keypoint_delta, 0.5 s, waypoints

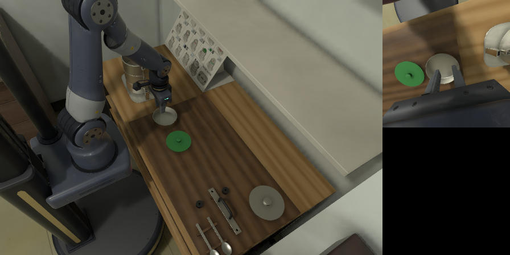R -73 818 703, -1 100 1, -53 -1 85, 30. Base. Camera 907, 5 80 59, 100 -7 0

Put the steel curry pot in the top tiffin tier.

R518514494497501498506501503 B500500500
